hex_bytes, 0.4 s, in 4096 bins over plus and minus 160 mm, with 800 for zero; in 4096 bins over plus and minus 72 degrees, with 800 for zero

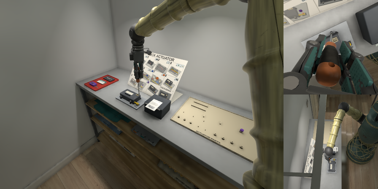R -20 302 685, 1 100 0, 16 0 -99, 30. Base. Camera 491, 0 55 83, 100 0 0

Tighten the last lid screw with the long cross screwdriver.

7EE7FE7848028046ADFF5800800800
